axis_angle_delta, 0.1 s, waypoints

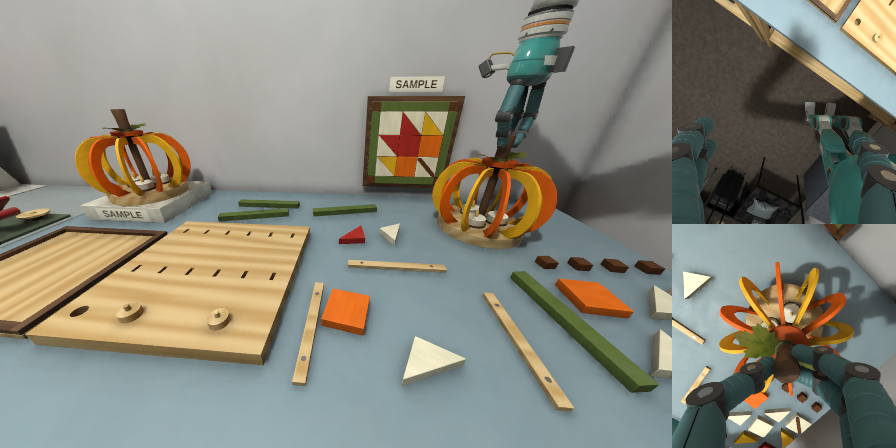R 458 -522 175, -1 0 -100, 21 -98 0, 14, tips 0 -15 145, 12 15 146, -12 15 146. L 299 371 316, 0 0 -100, 0 -100 0, 126, tips 0 75 145, 12 -74 147, -12 -74 147. Base. Head -25 29. Camera 190 -38 235, 79 -37 -48, -43 -90 0

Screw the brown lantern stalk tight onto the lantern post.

right position: 0.0 -0.1 -0.2; rotation: 0.00 0.00 -1.00 30.9; gripper: 0.0; thumb: 0.0 1.6 -0.7; index: 0.0 -1.2 -0.4; middle: 0.0 -1.2 -0.4
left position: 0.0 -0.1 0.0; rotation: 0.15 0.95 -0.29 0.3
base: 0.0 0.0 0.0
head: -0.4 0.0
